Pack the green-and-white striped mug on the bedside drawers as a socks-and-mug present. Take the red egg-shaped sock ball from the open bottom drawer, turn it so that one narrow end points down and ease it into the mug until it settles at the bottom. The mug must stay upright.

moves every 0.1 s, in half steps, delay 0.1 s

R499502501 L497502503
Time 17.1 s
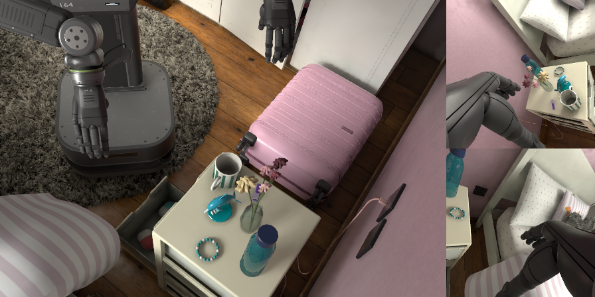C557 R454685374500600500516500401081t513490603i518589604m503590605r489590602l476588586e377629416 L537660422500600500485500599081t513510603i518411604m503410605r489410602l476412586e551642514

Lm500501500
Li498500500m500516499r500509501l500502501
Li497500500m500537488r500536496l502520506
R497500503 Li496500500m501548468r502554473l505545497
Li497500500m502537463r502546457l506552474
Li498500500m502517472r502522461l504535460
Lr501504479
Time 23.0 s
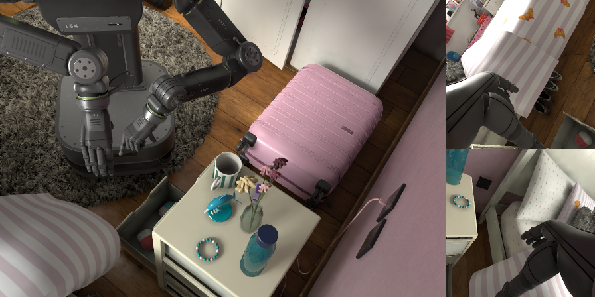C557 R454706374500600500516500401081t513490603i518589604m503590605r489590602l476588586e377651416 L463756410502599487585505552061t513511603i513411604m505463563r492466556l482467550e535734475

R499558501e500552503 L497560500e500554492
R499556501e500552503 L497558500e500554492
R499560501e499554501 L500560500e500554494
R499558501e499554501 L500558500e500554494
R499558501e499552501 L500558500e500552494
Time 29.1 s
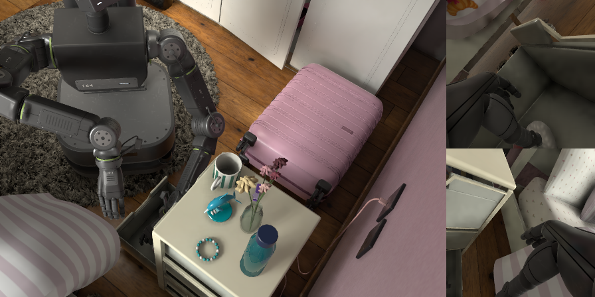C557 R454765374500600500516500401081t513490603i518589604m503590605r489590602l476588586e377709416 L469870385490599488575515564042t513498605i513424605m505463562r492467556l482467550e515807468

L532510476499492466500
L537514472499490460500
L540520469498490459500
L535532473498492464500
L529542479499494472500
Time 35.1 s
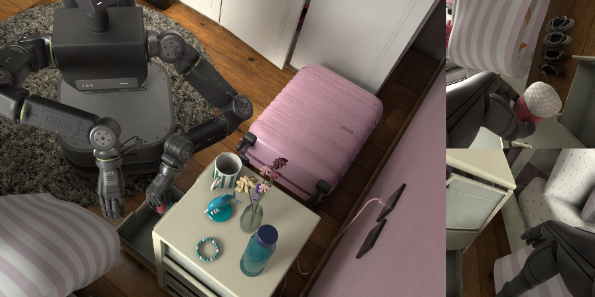C557 R454765374500600500516500401081t513490603i518589604m503590605r489590602l476588586e377709416 L480802388521586454583508555018t512483604i512443604m505462552r491464547l482465543e539788472

L532362533471518494500
L532362533471520494500
L532362533471520494500
L532362533471520494500
L534362531469520496500
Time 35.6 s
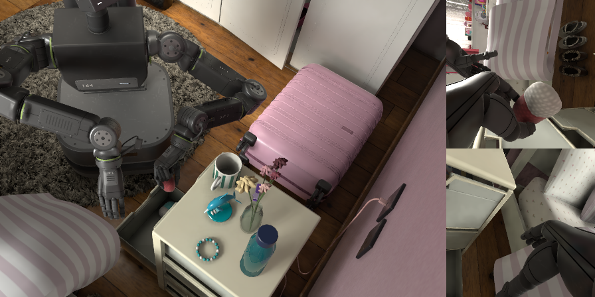C557 R454765374500600500516500401081t513490603i518589604m503590605r489590602l476588586e377709416 L486774394517575436590515542018t512483604i512443604m505462552r491464547l482465543e548774478

L534360531468520494500
L534362531468518494500
L534362531468518494500
L535362530468520494500
L541364528466520495500
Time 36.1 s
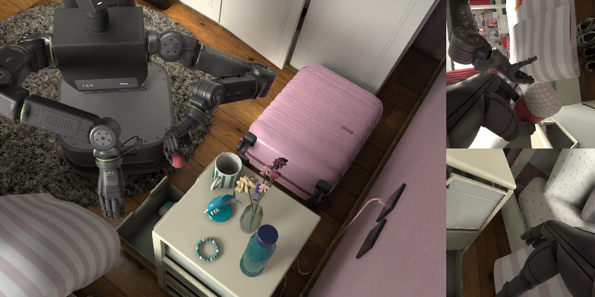C557 R454765374500600500516500401081t513490603i518589604m503590605r489590602l476588586e377709416 L492747399511559420595518526018t512483604i512443604m505462552r491464547l482465543e554762486

L546368524463522495500
L553380514459524494500
L561396504458526492500
L568422492456526494500
L573448480456526494500
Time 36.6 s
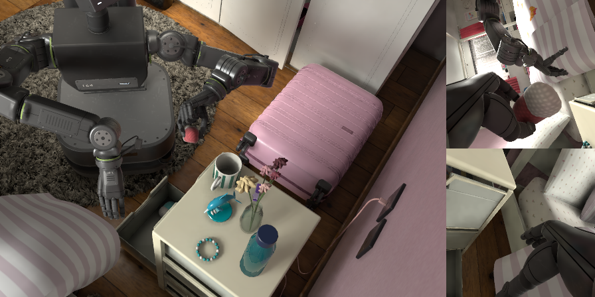C557 R454765374500600500516500401081t513490603i518589604m503590605r489590602l476588586e377709416 L501721402499538407598518507018t512483604i512443604m505462552r491464547l482465543e555757489

L580476466455526492500
L583500455455526492500
L579516450458524492500
L573522450462522494500
L560522456468516494500
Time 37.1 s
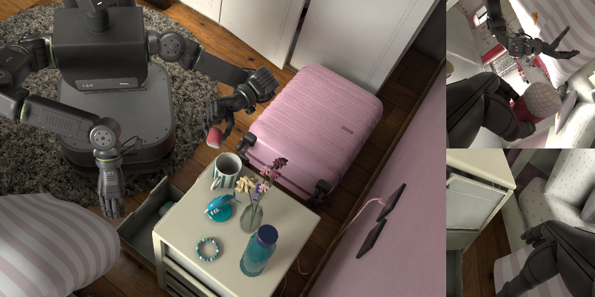C557 R454765374500600500516500401081t513490603i518589604m503590605r489590602l476588586e377709416 L516714396483510402598513484018t512483604i512443604m505462552r491464547l482465543e551769480

L544518465476512495500
L528512477485508495500
hold
hold
hold
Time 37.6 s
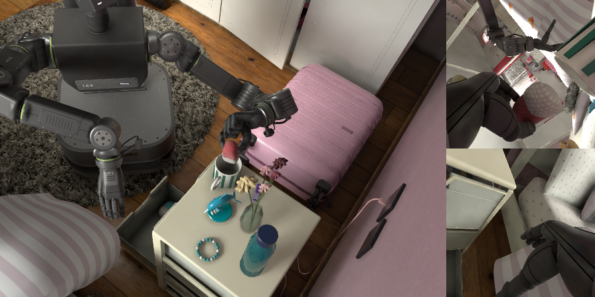C557 R454765374500600500516500401081t513490603i518589604m503590605r489590602l476588586e377709416 L525717389474496404596506474018t512483604i512443604m505462552r491464547l482465543e546774472

L499502501500498500500
hold
hold
L496510501503500497500
L493518498505500493500
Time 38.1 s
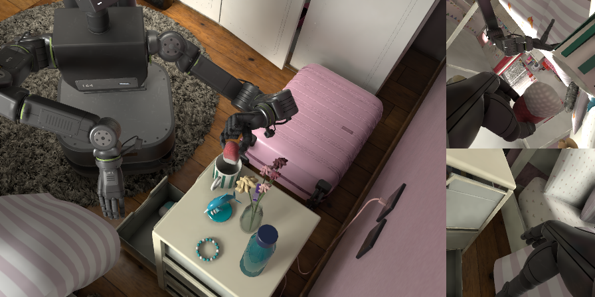C557 R454765374500600500516500401081t513490603i518589604m503590605r489590602l476588586e377709416 L525717389474495403596506474018t512483604i512443604m505462552r491464547l482465543e546774472

L492528497508500490500e507488505
L492536497509500489500e512482513
L493542498509500489500e517480525
L493546501e514488528
L497548503506500495500
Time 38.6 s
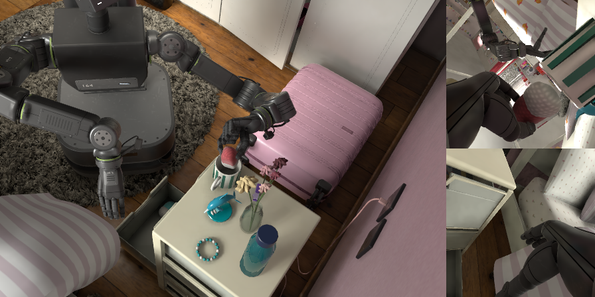C557 R454765374500600500516500401081t513490603i518589604m503590605r489590602l476588586e377709416 L524723388474502403597502474018t512483604i512443604m505462552r491464547l482465543e548773475

L497548506
L501544507
L501542507
L500534506
L500526506
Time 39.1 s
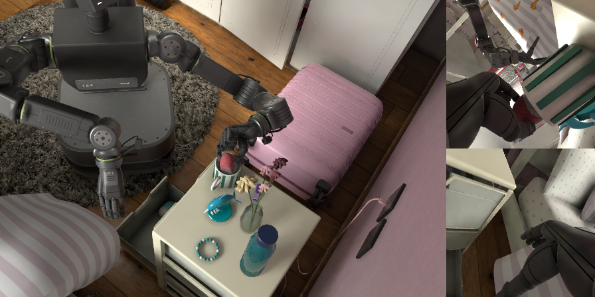C557 R454765374500600500516500401081t513490603i518589604m503590605r489590602l476588586e377709416 L524732389474504403597501474018t512483604i512443604m505462552r491464547l482465543e548776480

L498518504
hold
hold
L499502501
hold
hold
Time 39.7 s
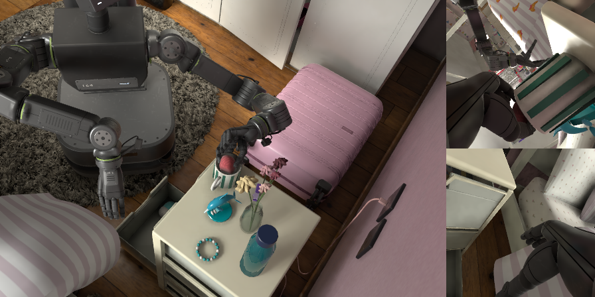C557 R454765374500600500516500401081t513490603i518589604m503590605r489590602l476588586e377709416 L524734389474504403597501474018t512483604i512443604m505462552r491464547l482465543e548778481

hold
hold
L497500503
hold
hold
L498500504
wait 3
L499502501t500487497i502513497
L499504501t500495499i501504499
Lt500501500i500499500
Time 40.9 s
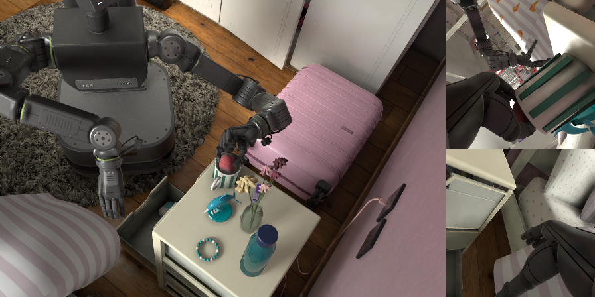C557 R454765374500600500516500401081t513490603i518589604m503590605r489590602l476588586e377709416 L524734390474504403597501474018t512483604i512443604m505462552r491464547l482465543e548778482

Lt500501500i500499500
Lt500502500i500499500
Lt500502500i500499500
Lt500505500i500494500m500500502r500501501l500500501
L499500501t500511500i500486500m500501505r500502503
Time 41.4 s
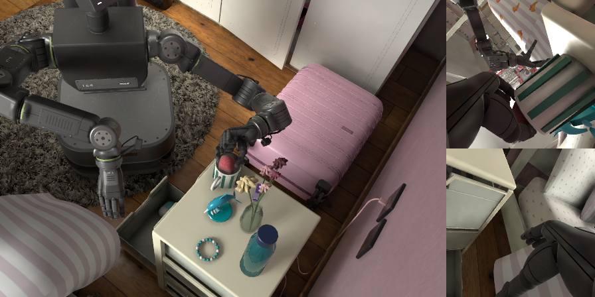C557 R454765374500600500516500401081t513490603i518589604m503590605r489590602l476588586e377709416 L524734390474504403597501474023t512486604i512440605m505462552r491464547l482465543e548778482

L499492501t500515500i500481500m500500506r500501505l501502504
L499480501t500517500i500481500m500500505l500501503
L501462504t501516499i501484499m500500505r500500502l501502505
L505448512t501510499m500501504r500499503
L520438528499500499500l501501503e517452495
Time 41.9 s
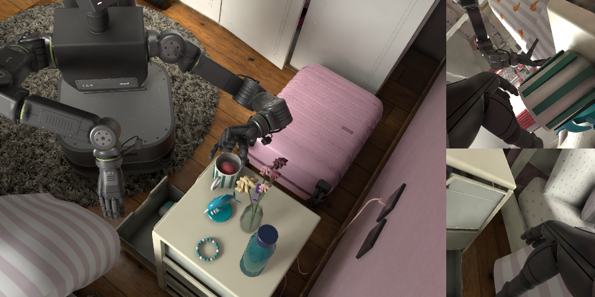C557 R454765374500600500516500401081t513490603i518589604m503590605r489590602l476588586e377709416 L524732390474504403597501474054t512506604i512416605m505463559r491466551l482467547e548777481

L533436543r500500503e526442517
L544440555m500500501l500500501e529438535
L548446559e526444538
L544456555e520454531
L536466546r500500501
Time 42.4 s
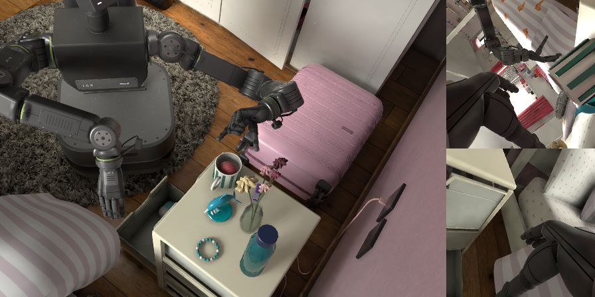C557 R454765374500600500516500401081t513490603i518589604m503590605r489590602l476588586e377709416 L530720397474504403597500474060t513510603i513411604m505463562r492466555l482468550e552768485

L523478531
hold
hold
L501500504
hold
